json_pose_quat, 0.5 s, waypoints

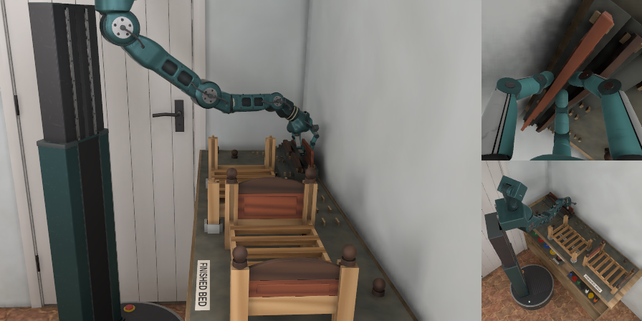R 584 457 111, 21 34 -92, -89 -33 -32, 21, tips 0 -21 153, 16 9 153, -15 8 153. Base. Camera 863 -1206 580, -30 91 -30, 95 32 2
{"arm": {"position": [0.584, 0.457, 0.111], "rotation": [0.203, -0.815, 0.543, 0.009], "gripper": 0.021, "thumb": [0.000, -0.021, 0.153], "index": [0.016, 0.009, 0.153], "middle": [-0.015, 0.008, 0.153]}, "base": [0.000, 0.000, 0.000]}

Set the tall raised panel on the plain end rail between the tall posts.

{"arm": {"position": [0.577, 0.454, 0.111], "rotation": [0.203, -0.815, 0.542, 0.009], "gripper": 0.002, "thumb": [0.000, -0.019, 0.152], "index": [0.007, 0.004, 0.152], "middle": [-0.013, 0.008, 0.152]}}
